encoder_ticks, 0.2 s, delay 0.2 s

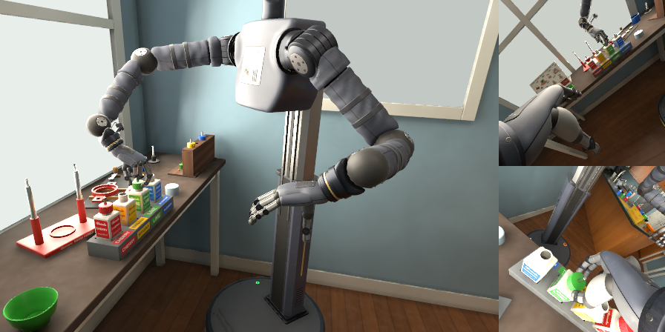R joints 83 24 -126 68 -40 66 56, 472 -142 935, 0 0 -100, -82 57 0, 32, tips 14 23 124, 24 71 126, 6 69 125, -10 41 66, -21 39 59. L joints -36 32 46 109 96 -81 -72, 291 432 1014, 18 -19 -96, -65 72 -26, 96, tips 15 12 123, 21 -106 124, 4 -106 125, -13 -107 122, -28 -104 102. Torso joints 873. Base. Camera 667 908 1362, -49 -81 -33, -86 51 4
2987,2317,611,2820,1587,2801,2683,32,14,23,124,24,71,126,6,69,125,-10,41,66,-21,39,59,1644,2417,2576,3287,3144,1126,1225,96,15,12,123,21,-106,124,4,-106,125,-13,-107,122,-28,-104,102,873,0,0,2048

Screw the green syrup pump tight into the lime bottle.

3012,2446,585,2989,1635,2488,2999,13,18,47,118,22,55,121,6,59,121,-10,41,61,-20,40,55,1644,2417,2576,3286,3144,1125,1224,96,15,12,123,21,-106,124,4,-106,125,-13,-107,122,-28,-104,102,873,0,0,2048
